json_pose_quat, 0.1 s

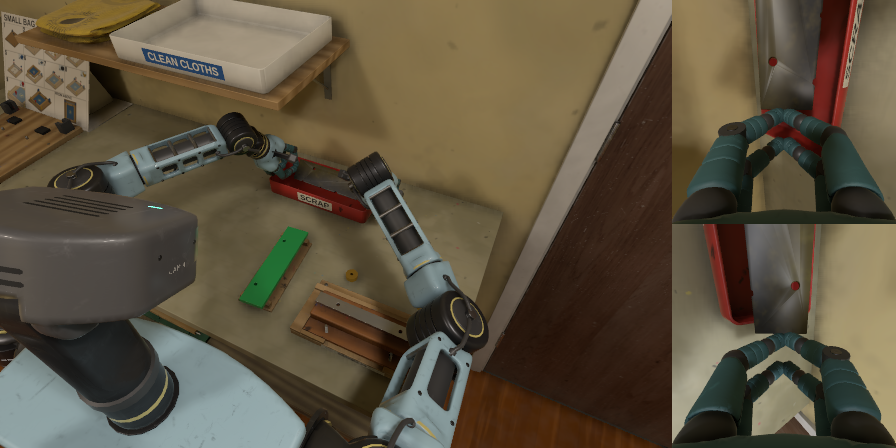R 690 -47 878, 62 3 -78, 78 -6 62, 0, tips 18 -4 130, 19 6 131, -19 4 130, -19 -6 130. L 708 221 881, 62 -13 -78, -78 6 -63, 0, tips 18 5 130, 19 -6 131, -19 -5 130, -19 5 130. Base. Camera -8 -245 1538, 63 29 -72, 40 -91 -2
{"right": {"position": [0.690, -0.047, 0.878], "rotation": [0.215, 0.683, 0.651, 0.250], "gripper": 0.000, "thumb": [0.018, -0.004, 0.130], "index": [0.019, 0.006, 0.131], "middle": [-0.019, 0.004, 0.130], "ring": [-0.019, -0.006, 0.130]}, "left": {"position": [0.708, 0.221, 0.881], "rotation": [0.198, -0.632, 0.699, -0.270], "gripper": 0.000, "thumb": [0.018, 0.005, 0.130], "index": [0.019, -0.006, 0.131], "middle": [-0.019, -0.005, 0.130], "ring": [-0.019, 0.005, 0.130]}, "base": [0.000, 0.000, 0.000]}

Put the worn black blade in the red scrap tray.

{"right": {"position": [0.721, -0.007, 0.882], "rotation": [0.218, 0.675, 0.654, 0.262], "thumb": [0.018, 0.012, 0.122], "index": [0.019, -0.018, 0.116], "middle": [-0.019, -0.018, 0.117], "ring": [-0.019, 0.017, 0.117]}, "left": {"position": [0.740, 0.252, 0.882], "rotation": [0.202, -0.629, 0.698, -0.277], "thumb": [0.018, -0.011, 0.122], "index": [0.019, 0.018, 0.117], "middle": [-0.019, 0.016, 0.117], "ring": [-0.019, -0.016, 0.117]}}
